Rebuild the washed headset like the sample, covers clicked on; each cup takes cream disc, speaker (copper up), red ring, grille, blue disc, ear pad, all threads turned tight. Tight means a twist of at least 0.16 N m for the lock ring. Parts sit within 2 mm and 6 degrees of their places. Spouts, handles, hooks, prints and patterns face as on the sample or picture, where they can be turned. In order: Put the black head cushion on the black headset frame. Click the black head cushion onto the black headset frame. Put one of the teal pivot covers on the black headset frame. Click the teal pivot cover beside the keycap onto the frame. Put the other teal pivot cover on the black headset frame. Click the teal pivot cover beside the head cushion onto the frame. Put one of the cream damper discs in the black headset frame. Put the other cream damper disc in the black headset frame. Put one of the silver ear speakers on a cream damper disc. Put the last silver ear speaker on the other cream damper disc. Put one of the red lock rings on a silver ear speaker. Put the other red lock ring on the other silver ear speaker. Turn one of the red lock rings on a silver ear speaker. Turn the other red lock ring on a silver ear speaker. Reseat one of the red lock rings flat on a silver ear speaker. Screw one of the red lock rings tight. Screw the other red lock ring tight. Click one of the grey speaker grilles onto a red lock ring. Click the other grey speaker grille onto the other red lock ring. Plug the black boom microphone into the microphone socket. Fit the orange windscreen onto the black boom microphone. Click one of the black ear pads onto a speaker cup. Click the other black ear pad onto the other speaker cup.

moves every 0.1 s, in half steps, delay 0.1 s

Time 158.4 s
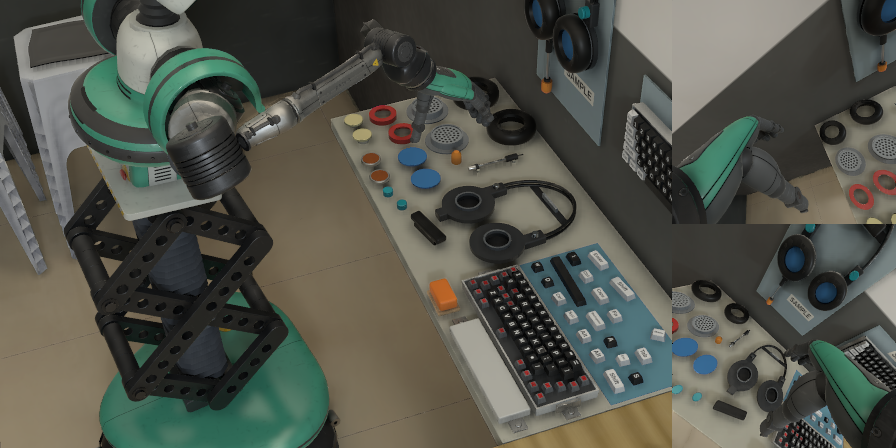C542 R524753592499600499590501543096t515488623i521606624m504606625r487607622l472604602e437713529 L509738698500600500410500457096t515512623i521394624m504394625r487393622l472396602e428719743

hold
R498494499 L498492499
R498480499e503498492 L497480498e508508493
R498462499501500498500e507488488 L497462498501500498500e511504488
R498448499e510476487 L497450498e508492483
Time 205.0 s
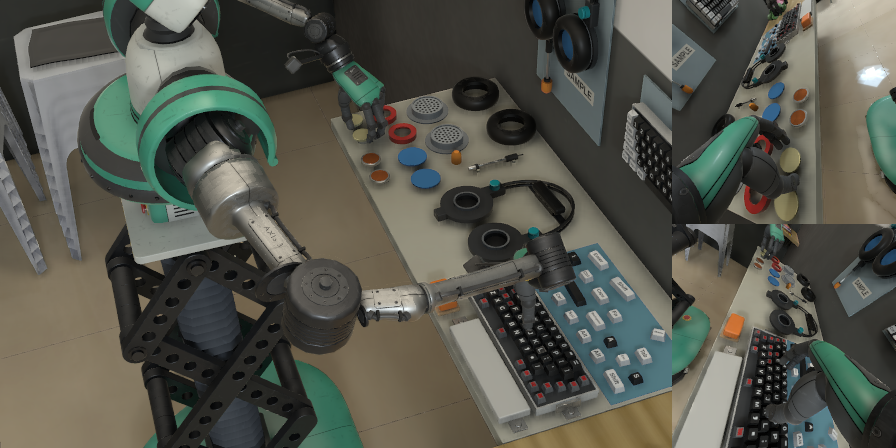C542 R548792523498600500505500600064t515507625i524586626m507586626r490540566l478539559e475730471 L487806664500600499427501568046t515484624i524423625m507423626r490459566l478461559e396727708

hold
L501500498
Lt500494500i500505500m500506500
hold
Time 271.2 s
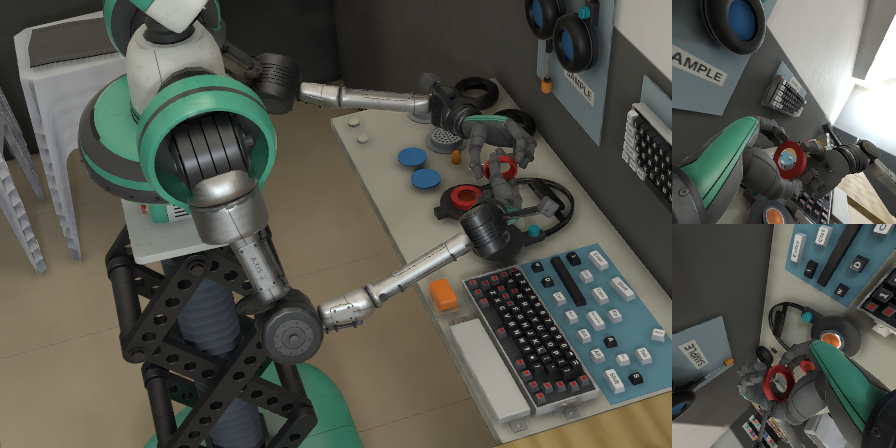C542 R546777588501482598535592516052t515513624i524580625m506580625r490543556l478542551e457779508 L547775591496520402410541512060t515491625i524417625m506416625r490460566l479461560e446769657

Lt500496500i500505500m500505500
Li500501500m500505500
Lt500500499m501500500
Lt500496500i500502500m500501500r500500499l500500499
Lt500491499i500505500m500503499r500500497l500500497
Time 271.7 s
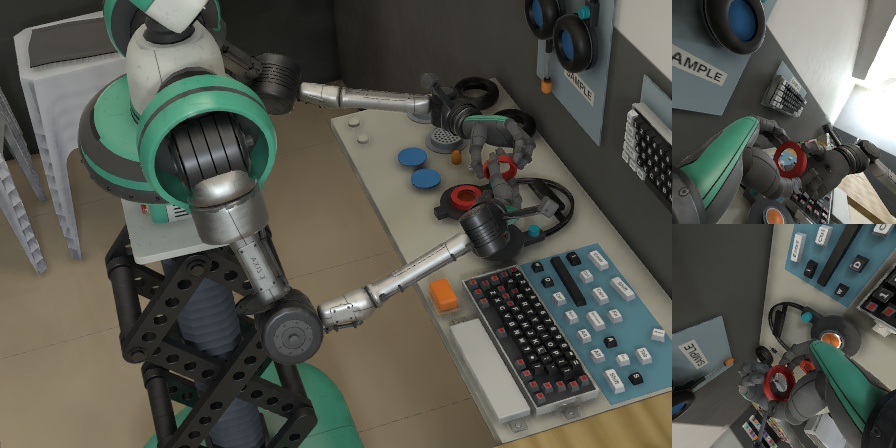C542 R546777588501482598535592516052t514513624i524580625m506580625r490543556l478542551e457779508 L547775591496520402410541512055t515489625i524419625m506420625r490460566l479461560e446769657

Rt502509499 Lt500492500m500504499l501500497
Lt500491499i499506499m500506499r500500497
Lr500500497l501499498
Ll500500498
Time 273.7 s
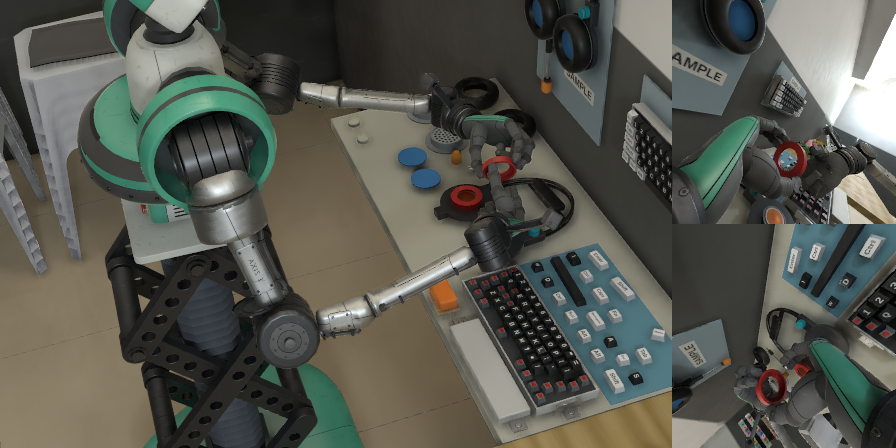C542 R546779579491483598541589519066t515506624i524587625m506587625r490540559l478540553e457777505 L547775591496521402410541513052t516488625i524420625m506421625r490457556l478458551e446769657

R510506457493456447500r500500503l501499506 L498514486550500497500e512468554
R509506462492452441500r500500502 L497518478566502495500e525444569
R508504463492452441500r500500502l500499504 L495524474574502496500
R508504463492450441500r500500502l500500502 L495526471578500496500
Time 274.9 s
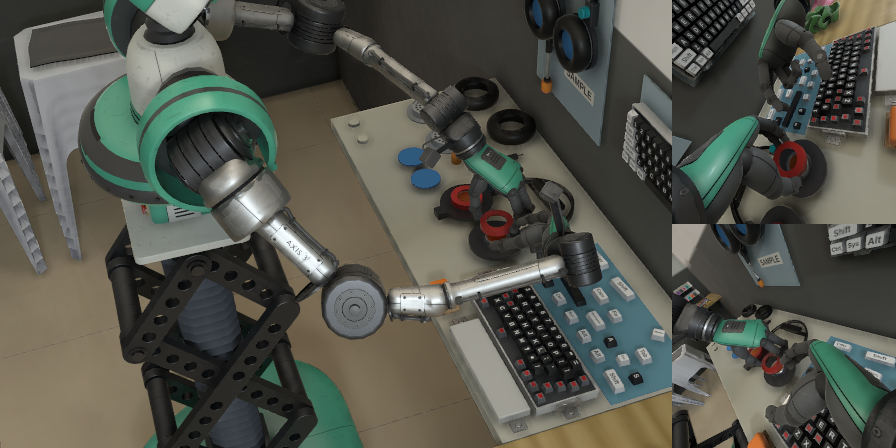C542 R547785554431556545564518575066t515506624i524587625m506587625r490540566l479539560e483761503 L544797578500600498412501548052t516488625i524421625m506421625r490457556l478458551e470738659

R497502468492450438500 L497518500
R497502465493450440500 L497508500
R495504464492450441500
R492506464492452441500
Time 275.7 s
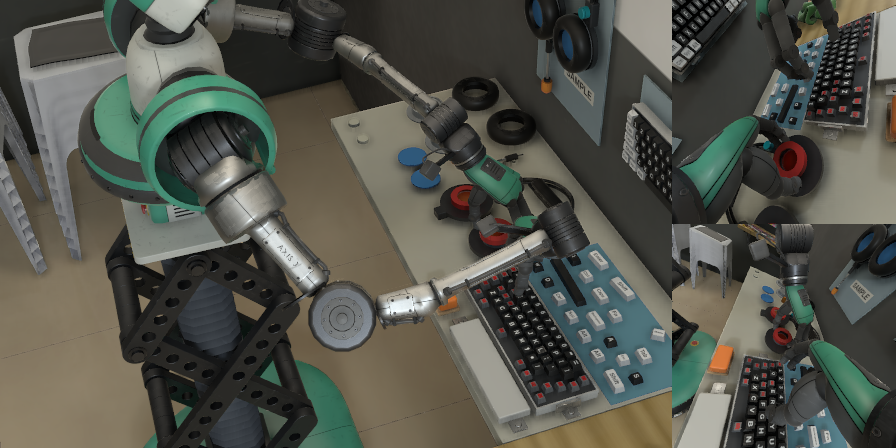C542 R547788537487599503502498600066t515506624i524587625m506587625r490540566l479539560e480757492 L544801578500600499412500548052t516488625i524421625m506421625r490457556l478458551e470740657

R498502486497482480500
R499500494499492494500
R500500500
R499500502500500500500
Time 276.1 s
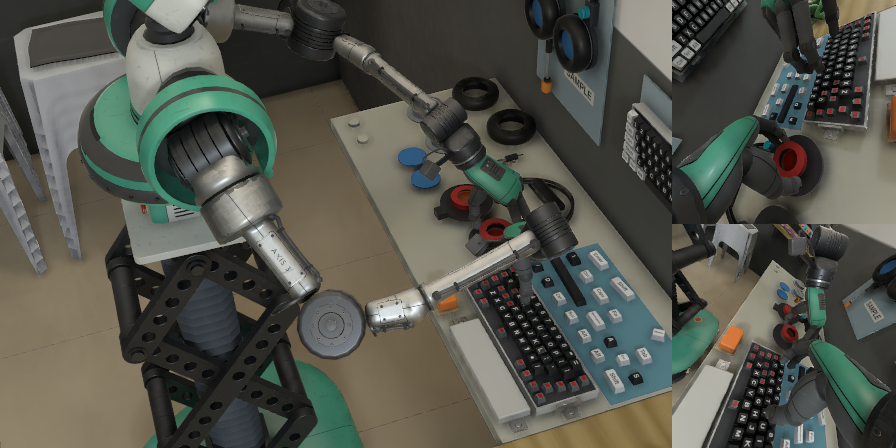C542 R547789534500600500489500599066t515506624i524587625m506587625r490540566l479539560e476757488 L544801578500600499412500548052t516488625i524421625m506421625r490457556l478458551e470740657

hold
hold
hold
L502502501498500503500
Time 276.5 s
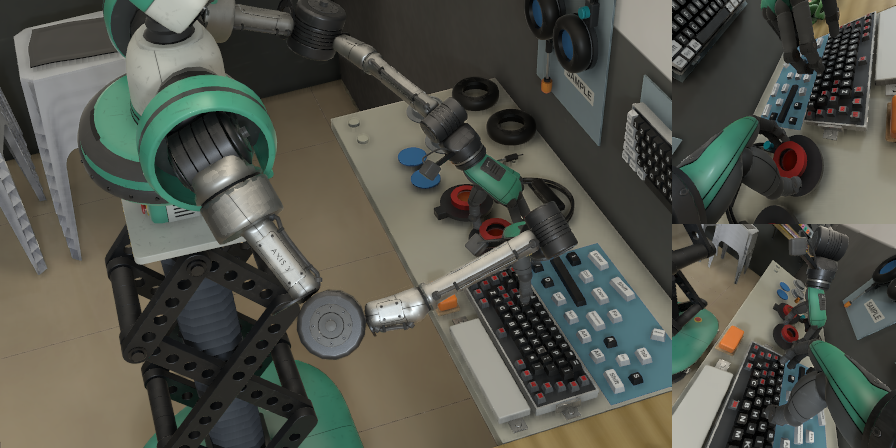C542 R547789534500600500489500599066t515506624i524587625m506587625r490540566l479539560e476757488 L544801578500600499412500548052t516488625i524421625m506421625r490457556l478458551e470740657

L503506502496500505500
L503510502496500505500
L502510501
L500510500
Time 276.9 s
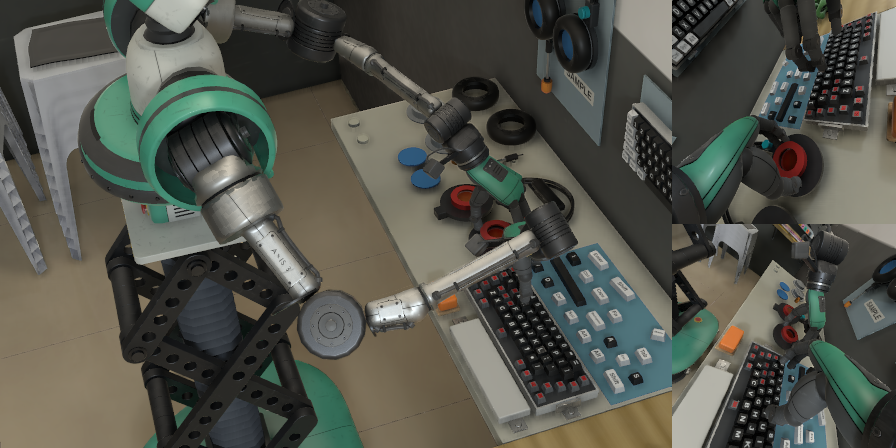C542 R547789534500600500489500599066t515506624i524587625m506587625r490540566l479539560e476757488 L545802579497600497412499548052t516488625i524421625m506421625r490457556l478458551e470741656

L498510499
L498510499
L500500500
hold
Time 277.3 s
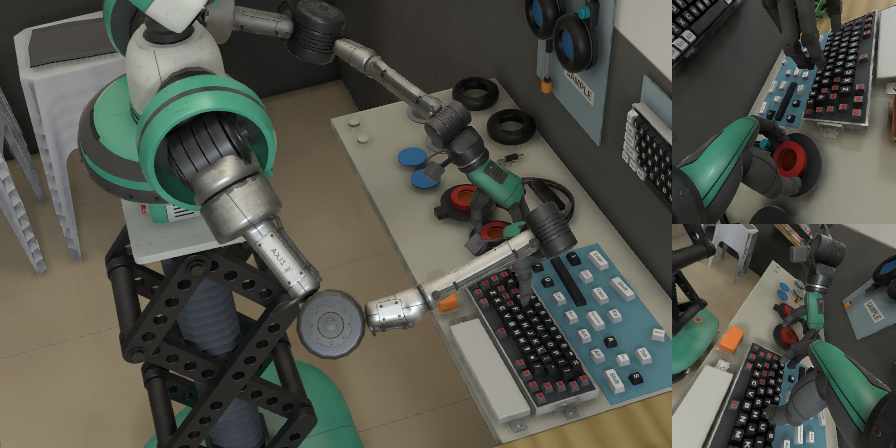C542 R547789535500600500489500599066t515506624i524587625m506587625r490540566l479539560e476757488 L545804579497600497412499548052t515488625i524421625m506422625r490457556l478458551e470741656

L500500500
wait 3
L497498500t501492499m500503499
Lt500497500i500502500m500501500
Lt500501500i500499500m500499500
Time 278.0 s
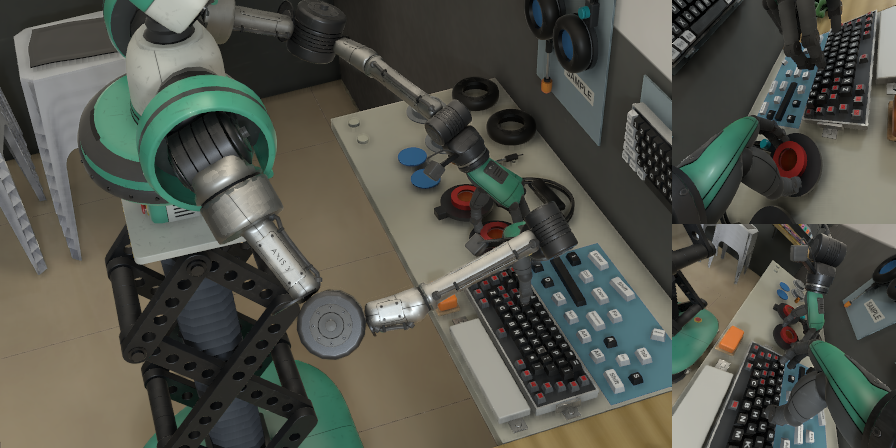C542 R547789534500600500489500599066t515506624i524587625m506587625r490540566l479539560e476757488 L544803579497600497412499548052t515488625i524421625m506421625r490457556l478458551e470741656

Lt500501500m500499500
Lt500502500i500498500m500498500
Lt500502500i500497500m500498500
Lt500504500i500496500m500497500
R500498500t500501500i500499500m500499500 Lt500502500m500496500r500501502l500501501
R500486503500496500500 Lr500502506l501502505
R498472509500490500500 L500498500t500499500r500501504l500501504
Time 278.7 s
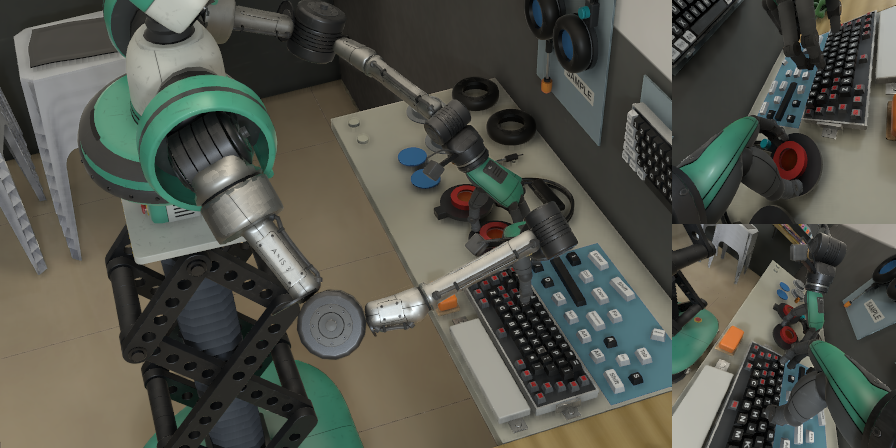C542 R547789535500600500489500599066t515506624i524587625m506587625r490540566l479539560e476757488 L544803579497600497412499548062t515492625i524415625m506416625r490457557l478459551e470741656

R497474543500478500500t500501500 L500482500r500503504l501502504
R493488585500468500500 L499464502t500501500i499499500m500498500r500502504l501502503
R493496615500462500500 L489460532501504498500t500501500l501501503
R493498622498460499500 L474468568502506497500m500499500
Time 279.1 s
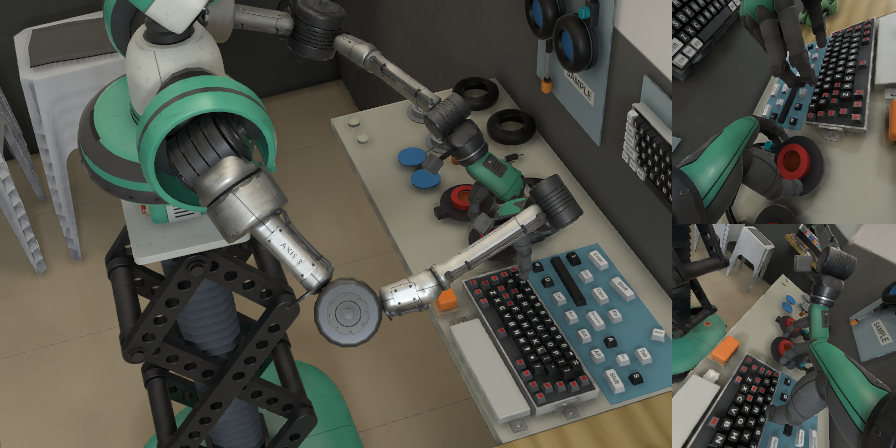C542 R546785546500600500472500596064t515507624i524587625m506586625r490540566l479539560e481757493 L544799579497600497412499548063t515492625i524415625m506414625r490461563l479462557e470740657

R491498624498460499500 L462480597501508498500i500499500r500500502l500500501
R490500623500460500500e550482576 L455492609501508498500l500500501e448488601
R490518603500460500500e542480570 L459506594501508498500l500500501e450490583
R493544575500460500500 L469516567501506498500r500499501e461496555
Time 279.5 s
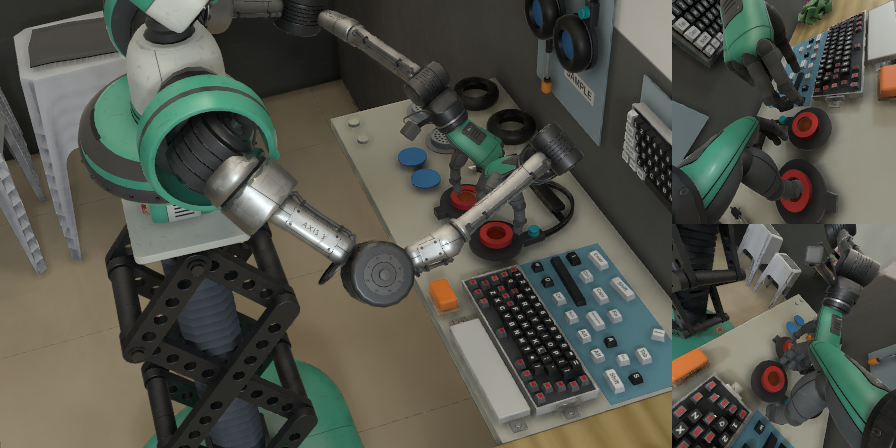C542 R545786574500600499442501581064t515507624i524587625m506586625r490540566l479539560e494754513 L536796601500600499415501553064t515493625i523414625m506414625r490461565l479461559e460737679

R497562540500464500500 L483518535500504500500
R499564514500472500500 L496516512
R500546500501484498500 L500508500
R500524500501492498500
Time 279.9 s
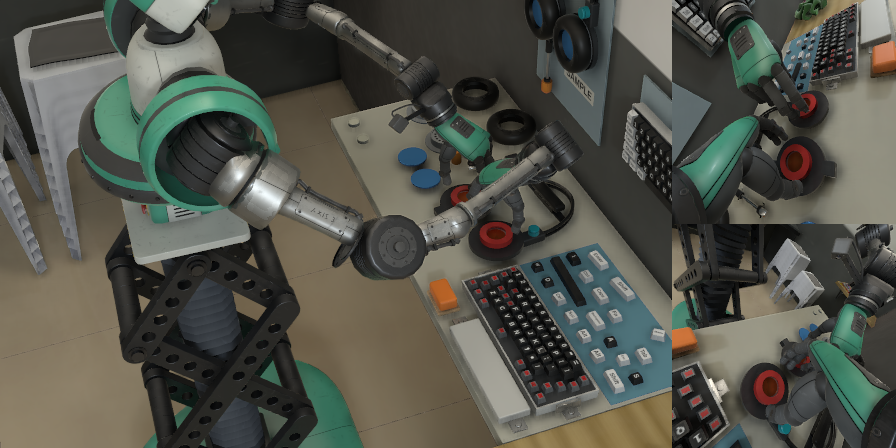C542 R544797579500600499427501568064t515507624i524587625m506586625r490540566l479539560e496754521 L534799606500600499416501555064t515493625i523414625m506414625r490460566l479461559e457738682

R500508497500498500500
R500502500
hold
hold
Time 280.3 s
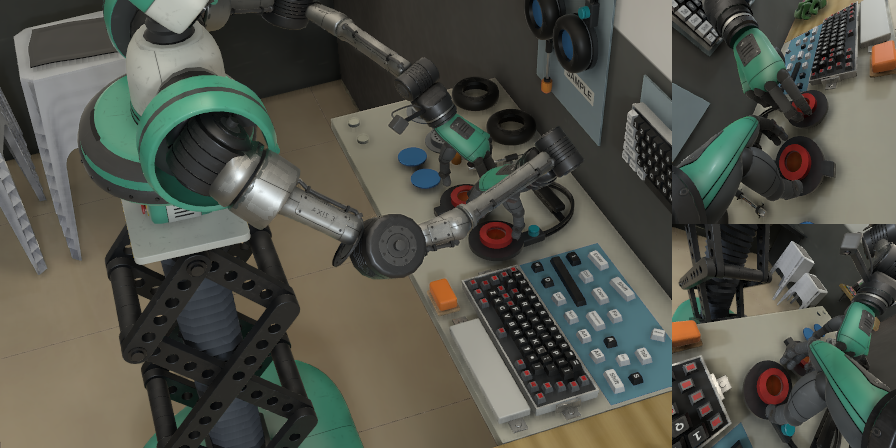C542 R544799579500600499426501567064t515507624i524587625m506586625r490540566l479539560e496754522 L534799606500600499416501555064t515493625i523414625m506414625r490460566l479461559e457738682

hold
R498508499 L500508500502502501500
R498516499502500501500 L498516499
R498522499 L498520499
R500520500 L498520499
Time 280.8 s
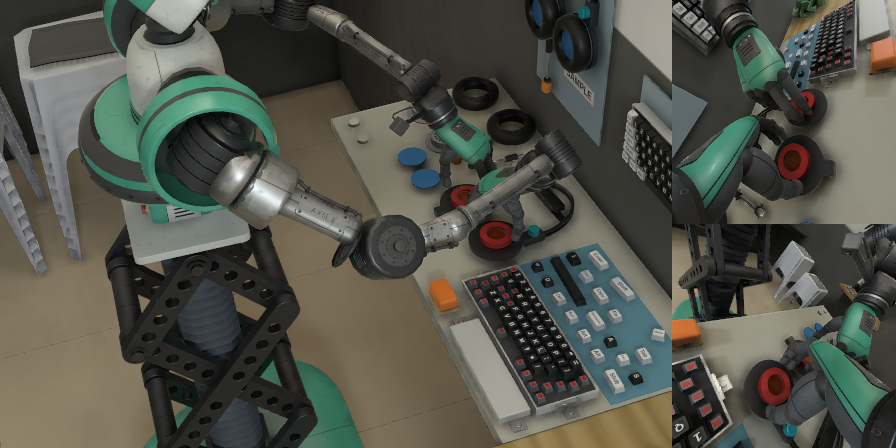C542 R544801579500600499426500567064t515507624i524587625m506586625r490540566l479539560e496755522 L534800606500600500417500555064t515493625i523414625m506414625r490460566l479461559e457739682

R497514500 L499514502
R497508500 L499508502
hold
R500500500
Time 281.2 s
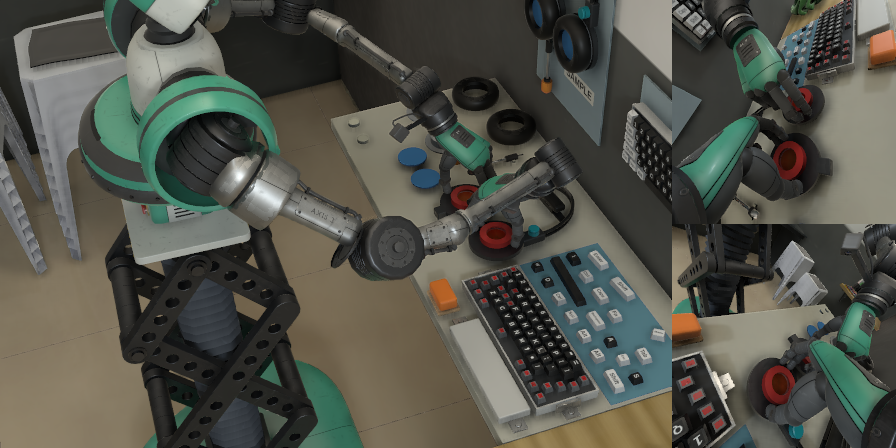C542 R544804579499600500426500567064t515507624i524587625m506586625r490540566l479539560e496756522 L534803606500600500417500555064t515493625i523414625m506414625r490460566l479461559e457740681

Rt500504500i500497500m500497500 Lt500498500i500503500m500503500
Rt500506500i500495500m500495500 Lt500496500i500505500m500505500
Ri500495500m500495500 Lm500505500
Rt500505500i500495500m500495500 Lt500496500i500505500m500505500
Rt500499500i500495500m500495500 Lt500497500i500505500m500505500
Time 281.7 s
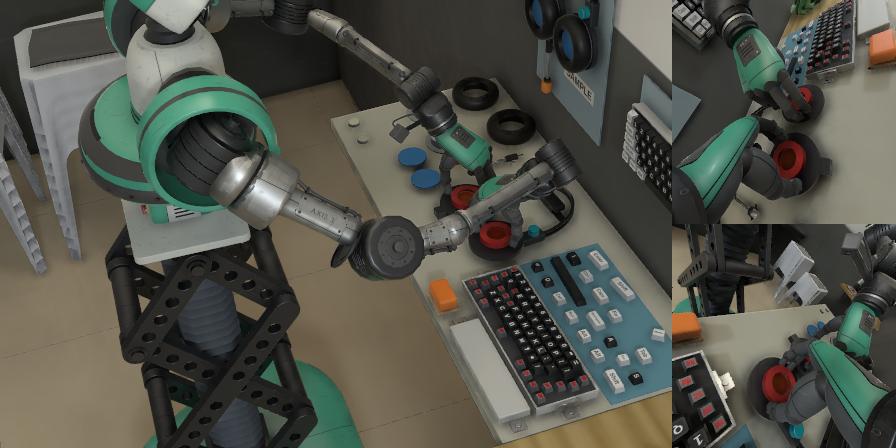C542 R544804579499600500426500567056t515511624i524582625m506582625r490540566l479539560e496755522 L534804606500600500417500555057t515490625i523418625m506418625r490460566l479461559e457740681

Rt500499500i500499500m501500500 Lt500496500i500501500m500501500
Rt500505500i500499500m500498499 Lt500498500i500501500m500501500
Rt501510500i499497500m500496499r500500497l500500497 Lt500493499i500503500m500503499r500500498l500499498
Ri499496500l501500497 Lt500492499i500504500m500504499r500500497l501500497
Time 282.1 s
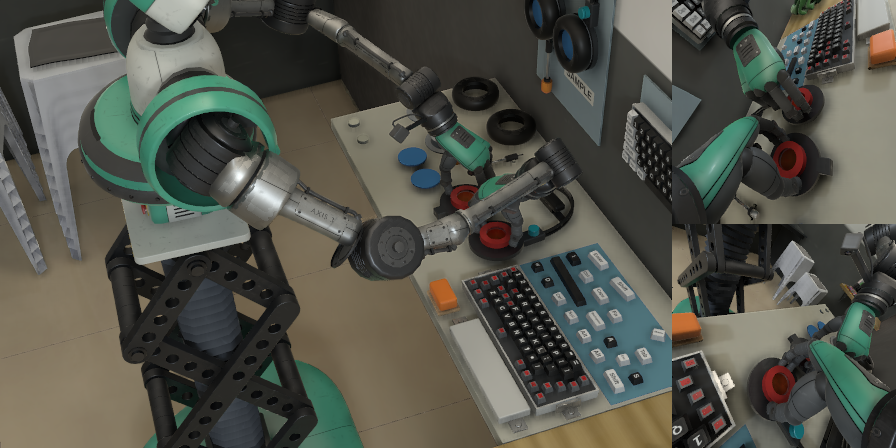C542 R544804579499600500426500567054t515511624i524580625m506581625r490540566l479539560e496755522 L534804606500600500417500555054t516489625i524419625m506419626r490460566l479461559e457740681

Rt500509499i500495499m500495499r500500497 Lt500491499i500505499m500506499r500500497l501499497
Rr500500497l501501498 Li499506499r500500497l501499497
Rl501500498 Lr500500497
Ri499495500r500500497l500500498 Lr500500497l500500498
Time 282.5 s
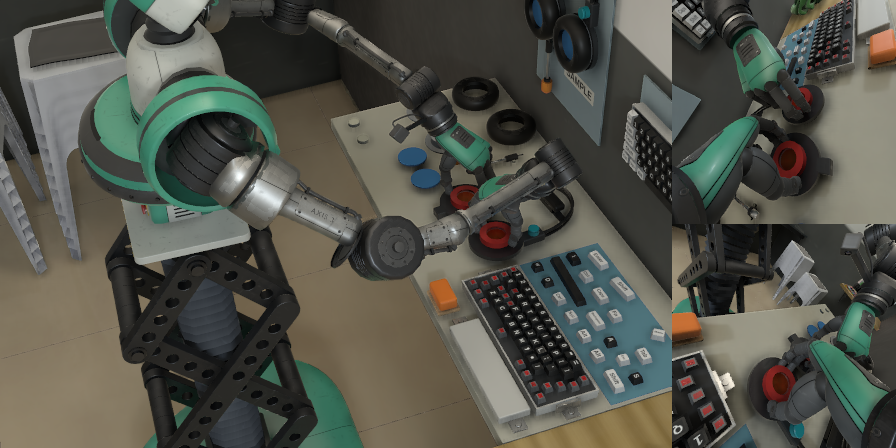C542 R544804579499600500426500567052t515513624i524580625m506580625r490540561l479540556e496755522 L534804606500600500417500555052t516488624i524420625m506420625r490460562l479460555e457740681

Rr500500497l500500498 Li500505500r500500497l500500498
hold
R500500500500504500500t500511499i500494500m500494499r500501498l500501498 Lr500499497l500499498
R500502500500524500500t500515498i500492499m500492498l500501498
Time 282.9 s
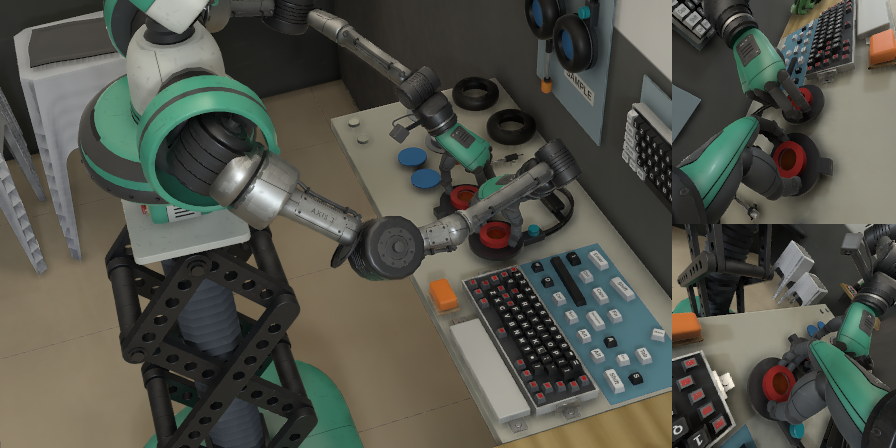C542 R544804579499600500426500567052t515513624i524580625m506580625r491540559l479540554e496755522 L534804606500600500417500555053t516488624i524420625m506421625r490460559l479460553e457740681

R500502500500548500500t501516498
R500502497500576500500t501517498i499491499m500491499r499501499l500501499 Lr499499499l500499499
R500502497500596500500t502517498l500501499
R500502497500610500500
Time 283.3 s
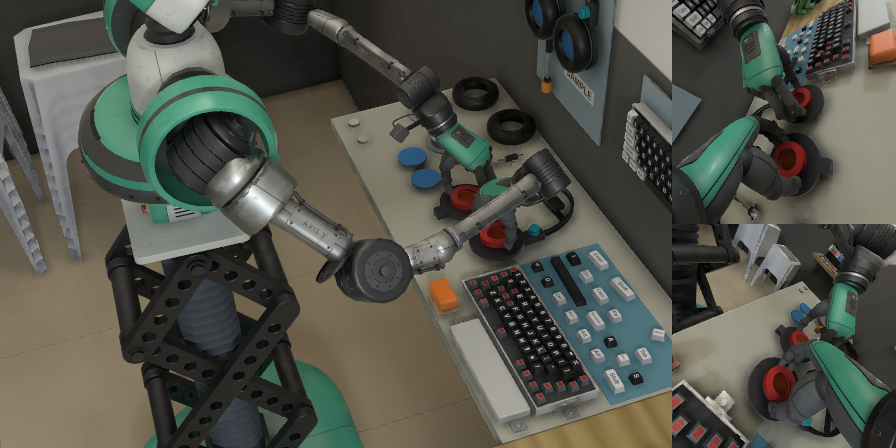C542 R544805579499600499458500591051t514513624i524579625m506580625r490541557l478541552e490760516 L534804606500600499417500555053t516488624i524420625m506420625r490459557l478458551e457740681

R501502498500616500500r500501499 Lr500498499
R500502497500616500500
R500504497501616498500
R500504497501616498500e434540505
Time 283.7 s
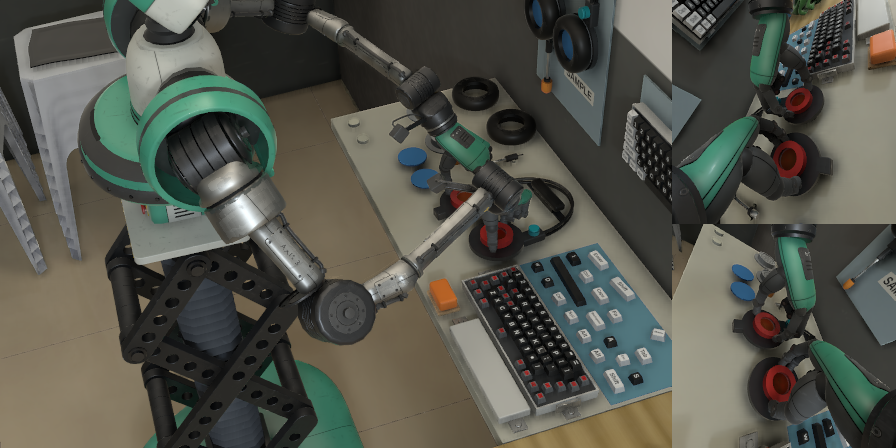C542 R544805579499600499537501593051t514514624i524579625m507580625r490542556l478542551e476768504 L534804605500600499417500555052t516488624i524420626m506420625r490457556l478458551e457740681

R501502498500616500500
R501502498499616502500
R501504498500612500500
R500502497500590500500
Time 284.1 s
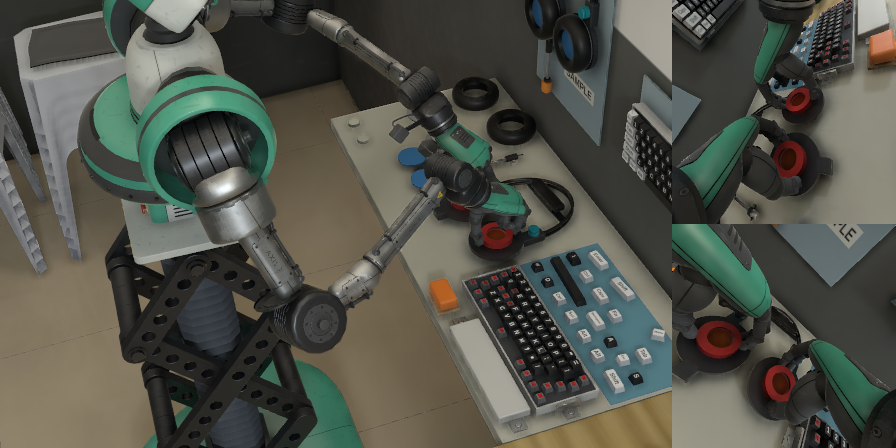C542 R544805579499600501596500527051t515513624i524579625m507580625r490542556l478542551e463778513 L534804605500600499417500555052t516487624i524420626m506420625r490457556l478458551e457740681

R498502499498568499500
R501502498497556500500
R500502500497548500500e507504540
R500502500499530502500
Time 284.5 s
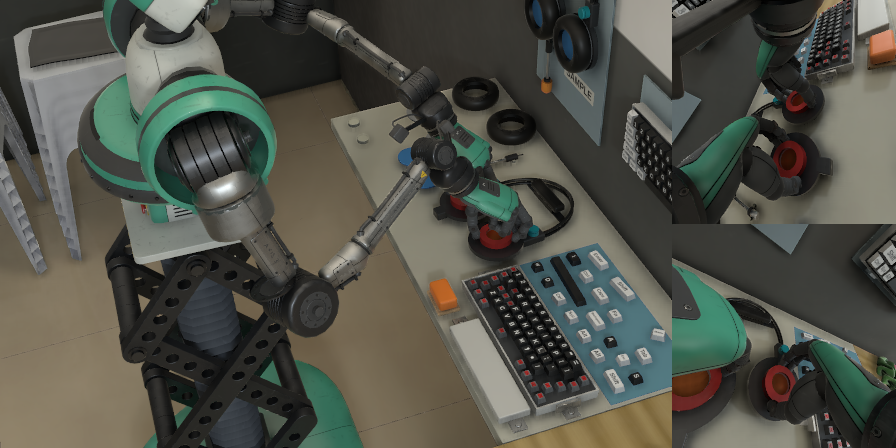C542 R544805579500600501599500488051t515513624i524579625m507579625r490542556l478542551e461781522 L534804605500600499417500555052t516487624i524420626m506420625r490457556l478458551e457740681

hold
hold
R500500500t501513499i499494500m500494499r500501500
R500498500t500504500i500498500m500498500
R500496500500496500500t500499500i500501500m500501500r500499500
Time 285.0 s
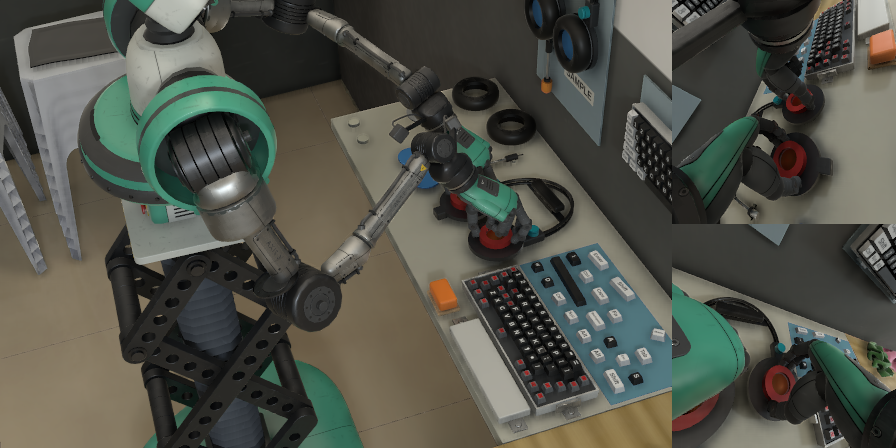C542 R544805580500600501598500480051t515513624i524579626m507579625r490542556l478542551e462781525 L534804605500600500417500555052t516488624i524420626m506420625r490457556l478458551e457740681

R500496500500490500500t500499500i500501500r500499500
R500496500500474500500t500499500i500502500m500502500
R500496500500456500500t500498500i500502500m500503500
R498498499500430500500t500496500i500505500m500505500r500500501l500499501e510484430
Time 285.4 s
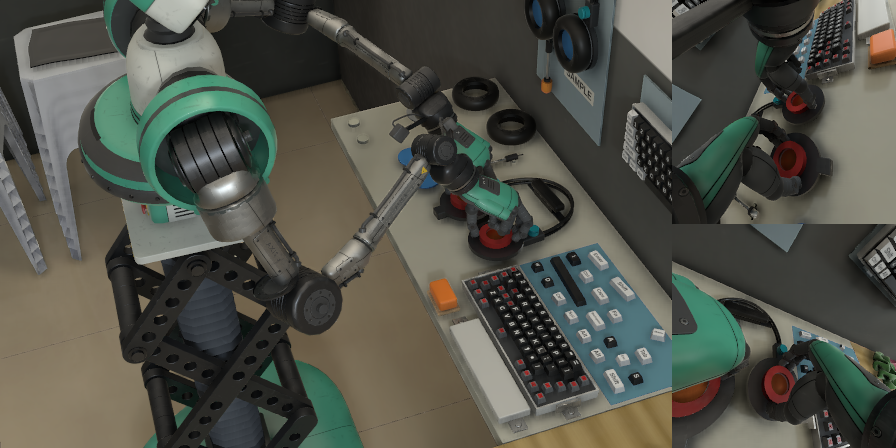C542 R544804580500600500600500493056t516510625i525581626m507581626r490542556l478542551e463780523 L534804606500600500417500555053t516488624i524420626m506420625r490457556l478458551e457740681

R498498499501406498500t499497500r500498503l500500503
R500498497501392498500i499503500r500499506l500499504
R501496498501386498500l501497504
R503496500501384498500r500500503l501498504
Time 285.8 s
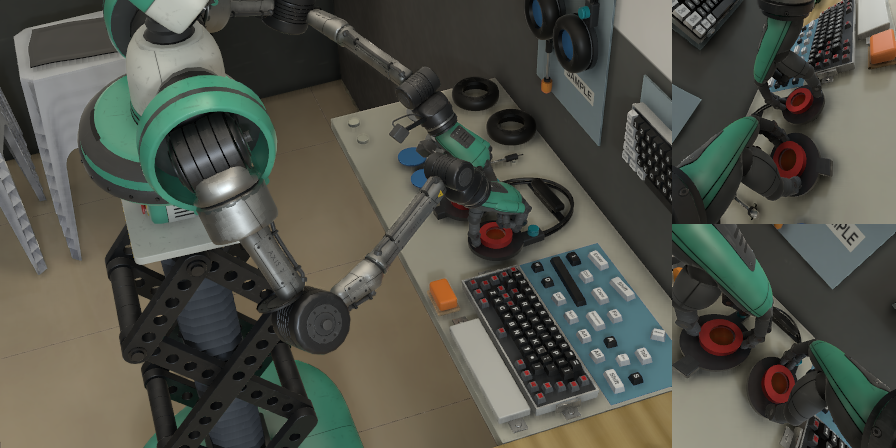C542 R543804579499600499583501557063t515507625i524585626m507586626r490540561l478541554e466775508 L534804606500600500417500555053t515488624i524421626m506421625r490457556l478458551e457740681

R500498500502384501500r500500502l501499504e557456481
R500498500502384501500t500501500r500500502
R500498500502384501500r500500502
R502498501501386498500r500500502l500500501
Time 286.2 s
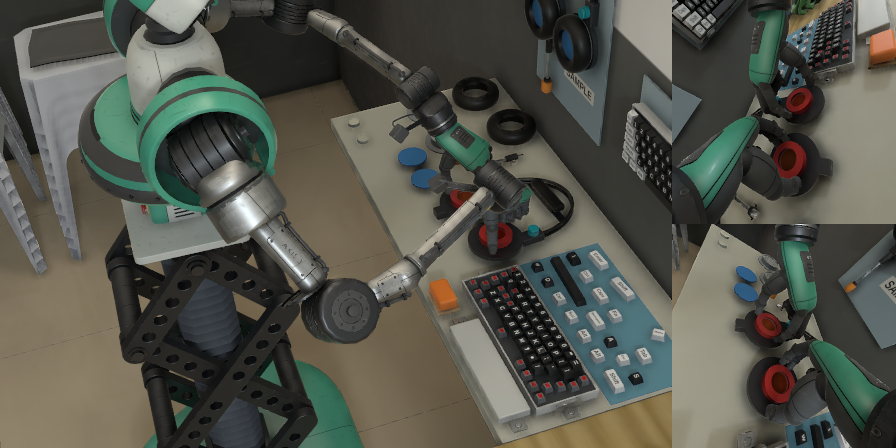C542 R544804579499600499504501600063t515508625i524585626m507586626r490540564l479539559e481764504 L534804606500600500417500555053t515488624i524421626m506421625r490457556l478458551e457740681

R500498503503390500500r500500502
R499500502502412501500
R499502502500434500500t500502500i500498500m500497500
R497504500498446499500t500504500i500496500m500495500
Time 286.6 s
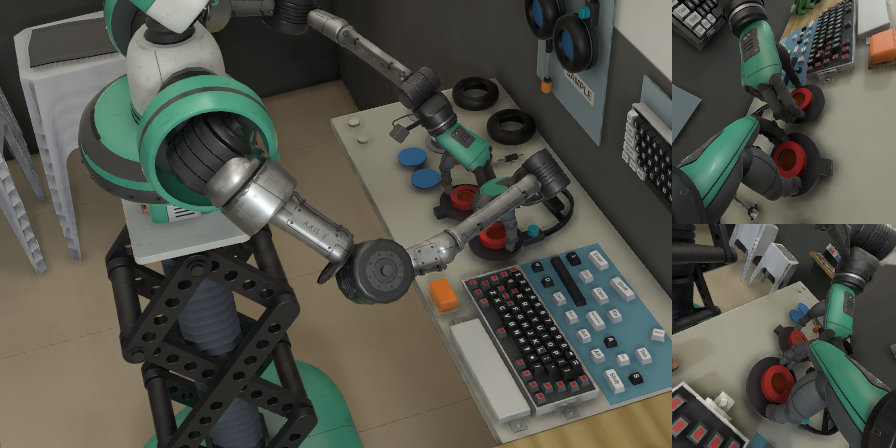C542 R544804579500600500447500585063t515508625i524585626m507586626r490540566l479539560e491759513 L534804606500600500417500555053t515488624i524421626m506421625r490457556l478458551e457740681

R498502499500452497500t500505500i500496500m500495500
R500502500501470498500t500504500i500495500m500495500
Rt500504500i500495500m500499500
Rt500500499i500500499
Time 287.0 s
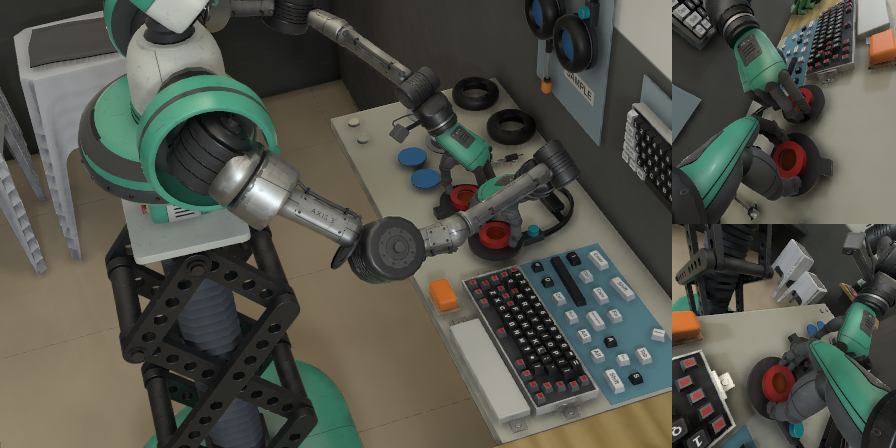C542 R544805579500600501426500567054t515512625i524581626m507581626r490540566l479539560e496755520 L534804606500600499417500555053t516488624i524421626m506421625r490457556l478458551e457740681

Rt500508500i500497500m500496499r500500499l500500499
Rt501517498i499493499m500491498r500500497l500500497
Rt501522497i499489499m500489497l501500497
R498498499498504499500r500500497
R500500500498524499500t501522496i499488498m500487497r500500497l501501498
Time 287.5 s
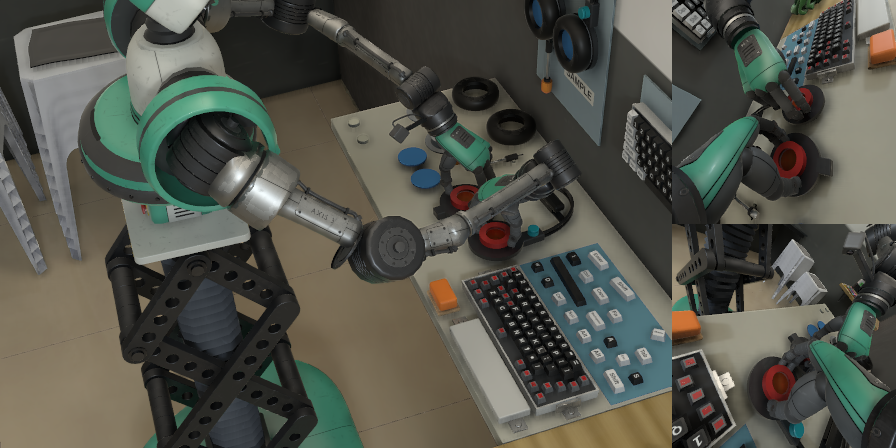C542 R544805579500600501426500567051t516514624i524580625m506580625r490540563l479539557e496755520 L534804606500600499417500555053t516488624i524421626m506421625r490457556l478458551e457740681

R500500500500550500500l500500498
R498500499502576501500i499489499r500500497l500500498
R500500497500596500500r500500497l500500498
R500500497500610500500
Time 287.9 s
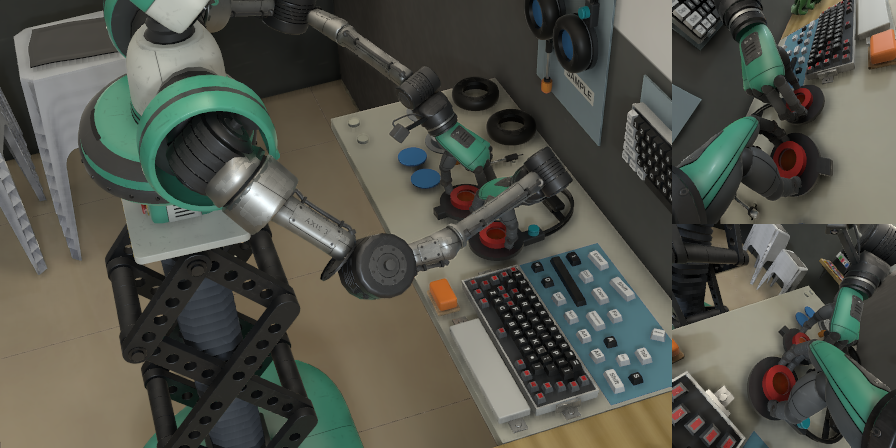C542 R544805579501600500459500591050t515514624i524579625m507580625r490540560l479539554e488761510 L534804606500600499417500555053t515488624i524421626m506421625r490457556l478458551e457740681

R498500499500616500500r500501498l500501498
R498500499500616500500e430532457
R500500500501616498500
R500500500501616498500r499501498l500501499
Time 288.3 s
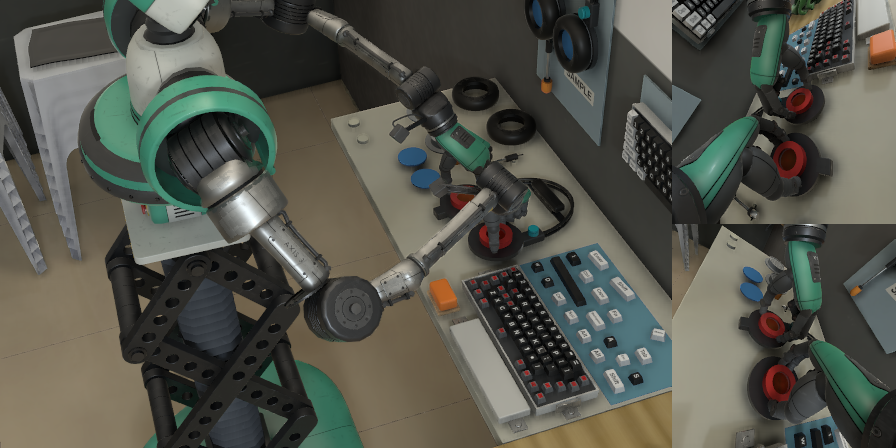C542 R543805579500600499539501592050t515514624i525579625m507580625r491541558l479540552e474768501 L534804605500600499417500555052t516488624i524421626m506421625r490457556l478458551e457740681

R500500500500616500500
R500500500500618500500
R502500501500614500500r500502499l500501499
R500500500500592500500
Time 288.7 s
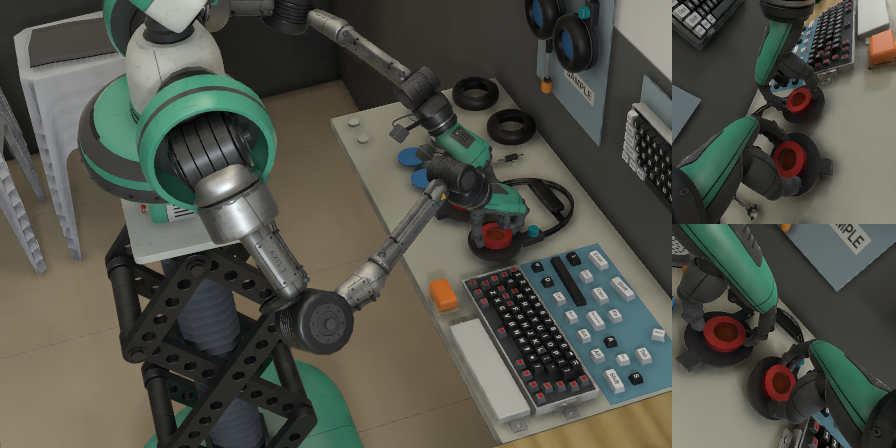C542 R543805579500600500594500534050t515514624i525579625m507580625r490542556l478541551e465777511 L534804605500600499417500555052t516488624i524421626m506421625r490457556l478458551e457740681

R500500500499568502500
R500500500499554502500
R500500500499548502500
R500500500497530500500
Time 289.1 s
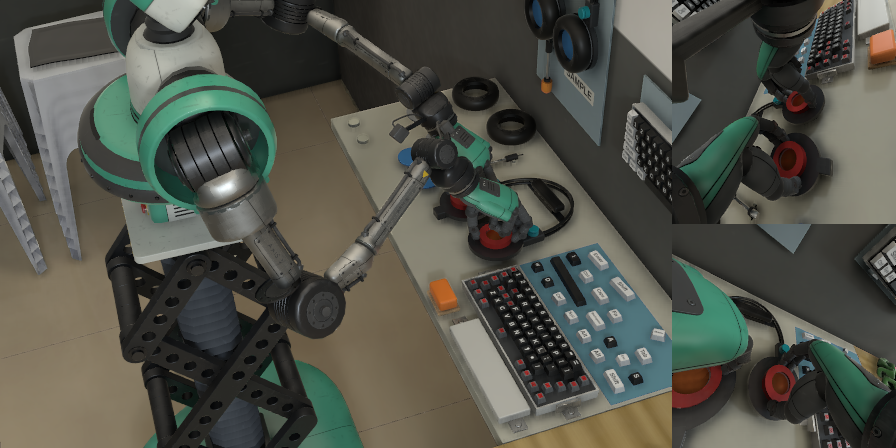C542 R544805579500600500599500490050t515514624i525579625m507579625r490543556l478542551e464779521 L534804606500600500417500555052t516488624i524421626m506421625r490457556l478458551e457740681

hold
hold
R501498498t501517498i498492499m500492499 Lt501488499i498506499m500506498
Rt500506500i499497500m500497500 Lt502481498i498510499m500510498r500501501
R500496500502496501500t500499500i500501500m500501500 Lt502477496i498512498m500511497
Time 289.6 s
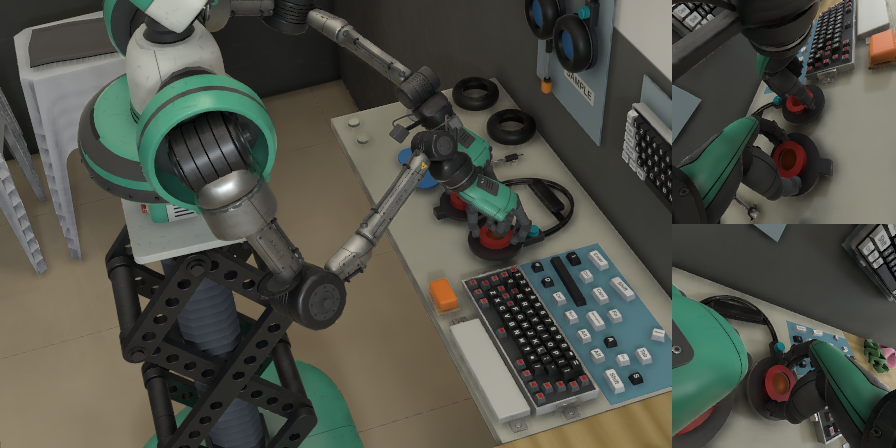C542 R544805579500600499597500477051t515513624i524579625m507579625r490543556l478542551e464780525 L534804606500600500417500555052t516488624i523421625m506421625r490457556l478458551e457740681

R500496500500490500500t500499500m500501500 Li499513498m500512497
R498496499500474500500t500499500i500502500m500502500 Lr500499499
R498496499500456500500t499499500i500502500m500502500 Lt501483498i499509499m500509498
R500496500500428500500t499496500i500506500m500505500r500499501l500499501 Lt500494500i499503500m500503500r499500500
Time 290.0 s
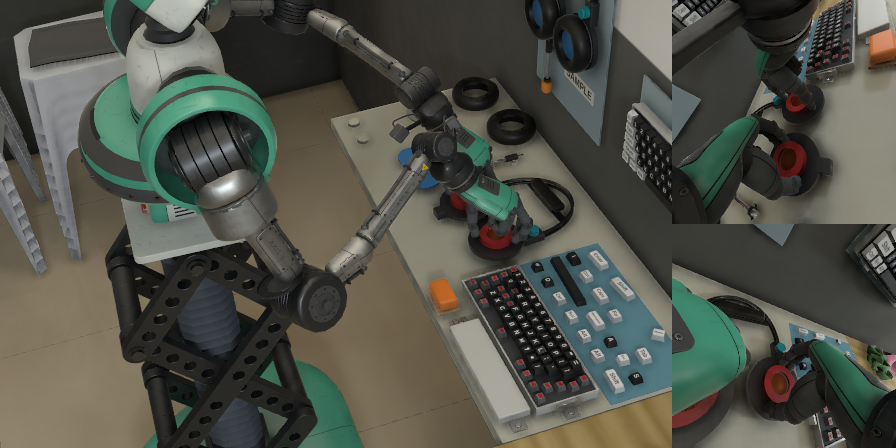C542 R544804579499600499599501489056t516511625i524581626m507581625r490543556l478542551e464779520 L534804606500600500417500555051t516487624i524421625m506421625r490457556l478458551e457740681

R500498500500406500500i500505500r500499502l501497503 L501496498t500501500i500499500m500499500r500501501
R498498499500392500500t500498500r500498506l500499504 Lt500501500i500499500m500499500
R498498499501386498500i499500500r500499504l501498504 L498496499500494500500t500501500i500498500m500498500
R500498500503382500500r500499507l501499506 L498496499500466500500t500501500i500497500m500497500
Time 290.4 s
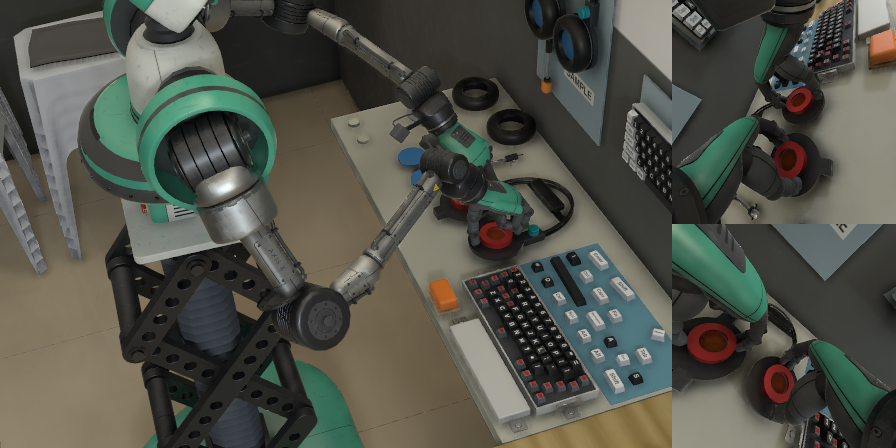C542 R543804579499600498589502545063t515507625i524586626m507586625r490542558l478540553e467775508 L534803606500600500417500555055t516489625i523419625m506420625r490458557l478458551e457740681

R500498500503382500500r500499505l501499504 L498496499500432500500t500504500i500495500m500495500r500500501l500501501
R500498500503384500500r500499504e560462503 L498496499501404498500t500503500r500501504l500500503
R501498498502384501500l500500501 L500498500501390498500t499502500l500501503
R500498500502382501500l500500501 L501500498501384498500r500503504l501502506e528538423
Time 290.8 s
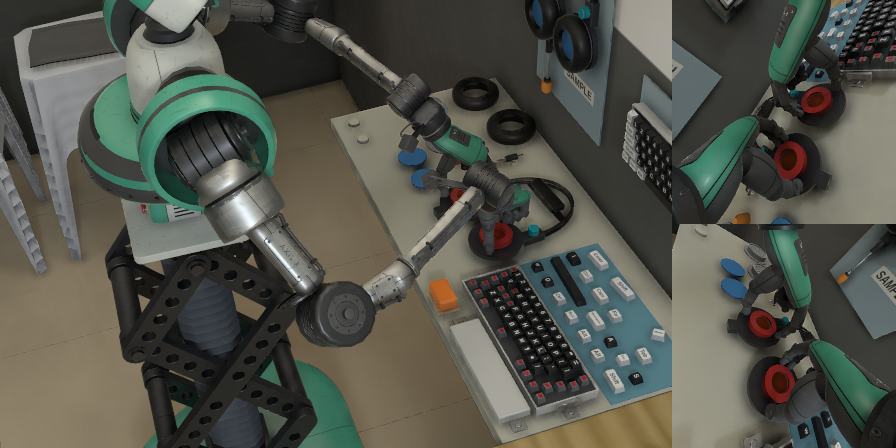C542 R543805579501600498516501599063t515508625i524586626m507586625r490540565l479539559e481764503 L533803606499600499400500506063t516492625i523415625m506415625r490459559l478459553e458747674

R502496501500386500500 L501500498501386498500r500502504
R500500503500408500500 L498498499502408497500l500500503
R499502502500434500500t500502500i500498500m500497500 L497500500503432500500t500497500i500503500m500503500r500499504l500500502
R497502500500446500500t500504500i500496500m500495500 L497504500503446500500t500495500i500505500m500505500e517506445
